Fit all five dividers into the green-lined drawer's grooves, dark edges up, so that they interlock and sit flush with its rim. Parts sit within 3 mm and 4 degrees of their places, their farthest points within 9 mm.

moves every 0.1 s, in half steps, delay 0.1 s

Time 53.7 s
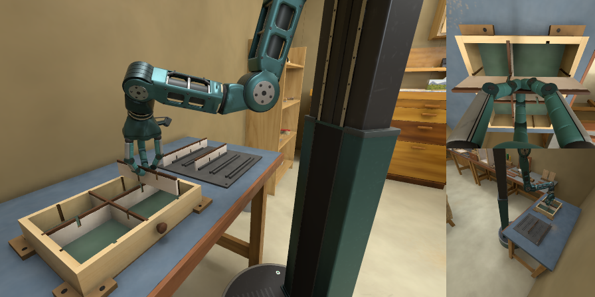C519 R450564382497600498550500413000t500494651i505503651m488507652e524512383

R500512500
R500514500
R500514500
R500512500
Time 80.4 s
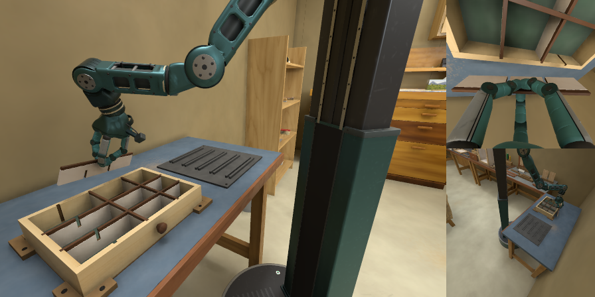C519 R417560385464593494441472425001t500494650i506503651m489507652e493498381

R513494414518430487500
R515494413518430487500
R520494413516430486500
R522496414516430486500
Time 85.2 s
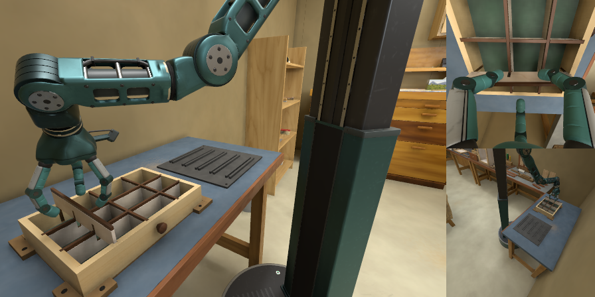C519 R428562344495600497550500413069t500457652i537522653m462522652e497496362

R487482482493502501500
R485490481491500500500
R489500486494500499500
R492506489
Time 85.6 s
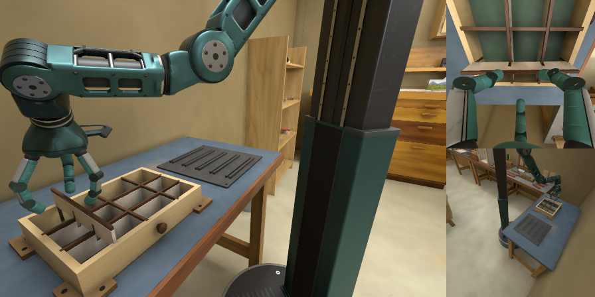C519 R425559340495600492550496413069t500457652i537522653m462522652e495494361

R496510494497500501500
R499510497
R502514501
R500516500
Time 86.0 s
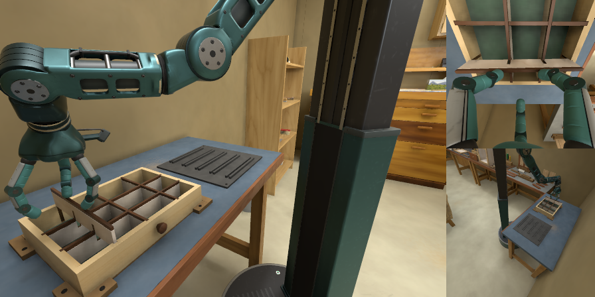C519 R425561340494599491550495413069t500457652i537522653m462522652e494494361

R500520500
R500524500
R500526500t500499500
R500526500
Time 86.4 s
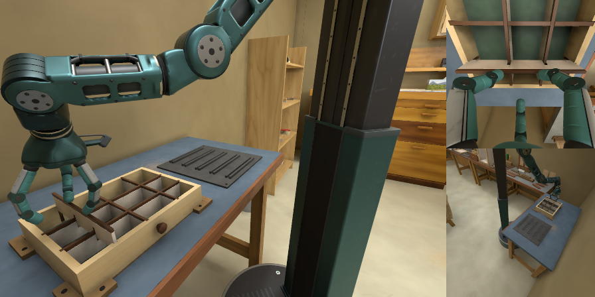C519 R425566340494599491550495413069t500457652i537521652m462522652e493493360

R500524500
R502524501
R500526500
R500526500t500499501
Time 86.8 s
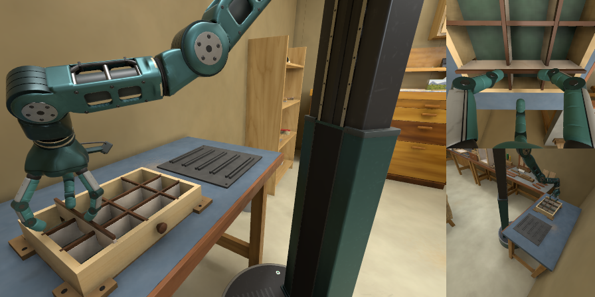C519 R425570340494599491550495413069t500457652i537521652m462522652e492492360

R501524498
R501522498
R501520498
R500516500
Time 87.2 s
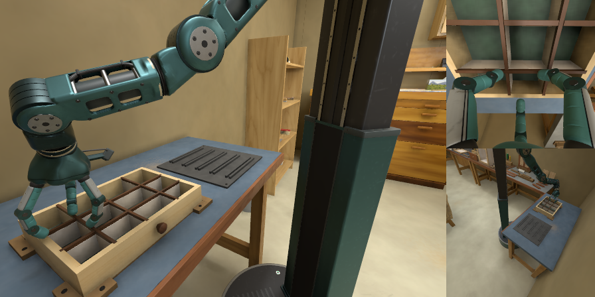C519 R425572340494599491550495413069t500457653i537521652m462522652e490490359

R500516500
hold
hold
R500500500i501501502
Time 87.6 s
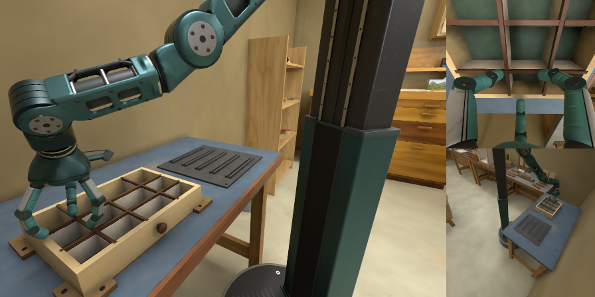C519 R425572340494599491549495413069t500457653i537521652m462522652e489489358

R500484500t500499500
R498462499499500502500
R502446501497500505500t500498500i502501500m498501501
R513442505494500512500t500492500i506504499m493504501
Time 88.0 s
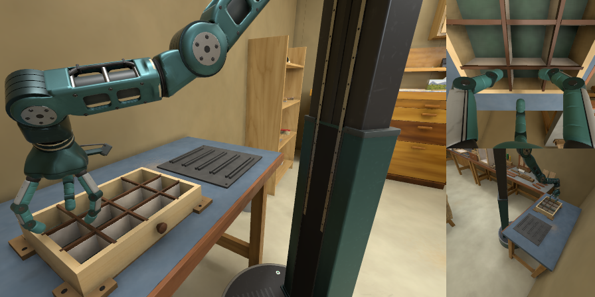C519 R425564340492599490550495413073t500455653i539523653m461522653e494494361

R524446510493500519500t500487500i511506499m489507500
R529452513490500524500t500484499i514508499m486508499
R532456512488500528500m490506500
R532462512488500528500t500494500
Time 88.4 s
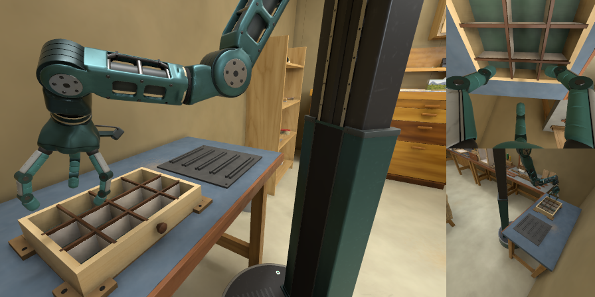C519 R429555342477596484550497413103t500439652i552530653m448530652e509505368

R530468511489500526500
R520478508493500519500
R513486505496500512500
R505494503
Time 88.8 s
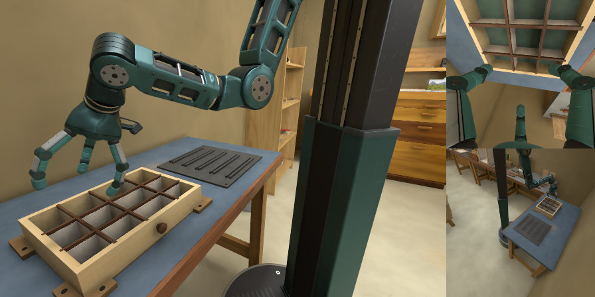C519 R434550343464591479550500414108t500437653i554531652m446531653e519510373

hold
hold
hold
hold
hold
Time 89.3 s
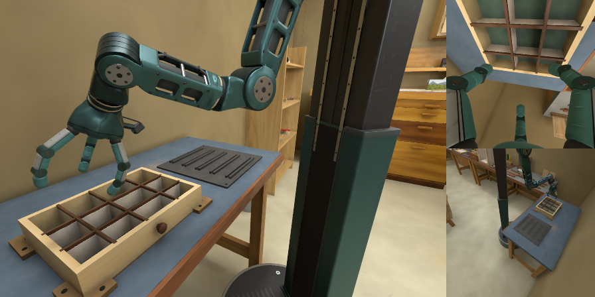C519 R434550343464591479550500414108t500437653i554531652m446531653e519510374

hold
hold
hold
hold
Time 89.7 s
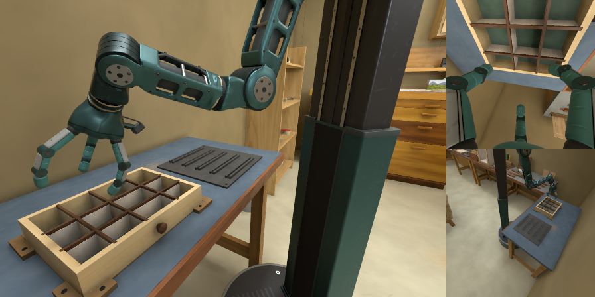C519 R434550343464591479550500414108t500437653i554531652m446531653e519510374

hold
hold
hold
hold
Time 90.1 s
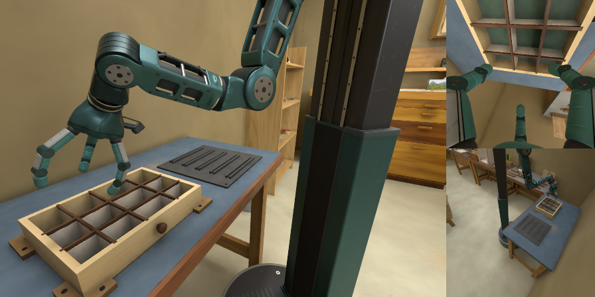C519 R434550343464591479550500414108t500437653i554531652m446531653e519510374

done
